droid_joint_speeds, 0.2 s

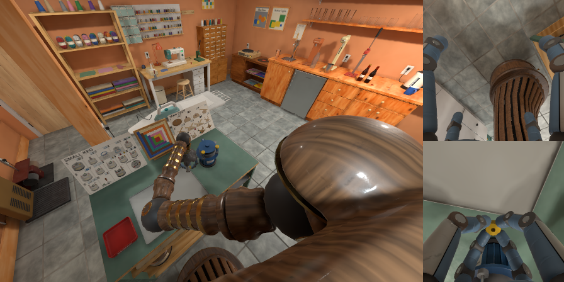R joints -51 53 95 93 -53 -88 -14, 654 -253 932, -1 0 -100, 86 -51 -1, 20, tips 0 -20 179, 19 0 178, -1 20 179, -21 0 179. L joints 2 -48 51 122 35 -87 150, 50 563 866, 0 0 -100, 97 23 0, 195, tips 0 110 179, 110 0 179, 0 -110 179, -110 0 179. Torso joints 545. Base. Head -36 46. Camera 98 -45 1791, 56 -41 -72, -59 -81 0

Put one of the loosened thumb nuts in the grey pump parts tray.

[-0.20, -0.07, 0.40, -0.25, 0.08, 0.47, 0.97, 0.97, 0.000, 0.000, 0.000, 0.000, 0.000, 0.000, 0.000, 0.000, 0.000, 0.000, 0.000, 0.000, 0.00, 0.00, 0.00, 0.00, 0.00, 0.00, 0.00, 0.00, 0.000, 0.000, 0.000, 0.000, 0.000, 0.000, 0.000, 0.000, 0.000, 0.000, 0.000, 0.000, -0.001, 0.000, 0.000, 0.00, 0.00, 0.00]
